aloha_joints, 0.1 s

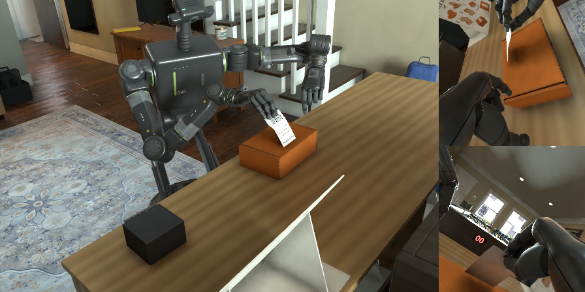R joints 59 -2 -58 113 -18 -65 46, 532 166 173, 71 39 -59, 51 29 81, 0, tips 15 42 124, 21 52 125, 4 52 125, -12 45 120, -28 49 109. L joints 92 80 -58 110 102 -77 -11, 464 341 143, -4 4 -100, -73 68 5, 48, tips 15 -3 124, 15 -90 126, 6 -43 75, -10 -40 66, -22 -39 60. Torso joints 141. Base. Camera 1626 -391 728, -83 28 -48, 34 94 -6
[1.609, 1.388, -1.006, 1.926, 1.784, -1.351, -0.192, 0.50, 0.015, -0.003, 0.124, 0.015, -0.090, 0.126, 0.006, -0.043, 0.075, -0.010, -0.040, 0.066, -0.022, -0.039, 0.060, 1.038, -0.026, -1.014, 1.974, -0.309, -1.133, 0.800, 0.00, 0.015, 0.042, 0.124, 0.021, 0.052, 0.125, 0.004, 0.052, 0.125, -0.012, 0.045, 0.120, -0.028, 0.049, 0.109, 0.141, 0.000, 0.000, 0.000]

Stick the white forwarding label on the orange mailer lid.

[1.609, 1.389, -1.006, 1.927, 1.784, -1.351, -0.193, 0.50, 0.015, -0.003, 0.124, 0.015, -0.090, 0.125, 0.006, -0.043, 0.074, -0.010, -0.040, 0.065, -0.021, -0.039, 0.059, 1.033, -0.024, -1.016, 1.975, -0.310, -1.126, 0.802, 0.00, 0.015, 0.058, 0.117, 0.020, 0.039, 0.120, 0.005, 0.046, 0.122, -0.012, 0.045, 0.121, -0.027, 0.049, 0.109, 0.141, 0.000, 0.000, 0.000]
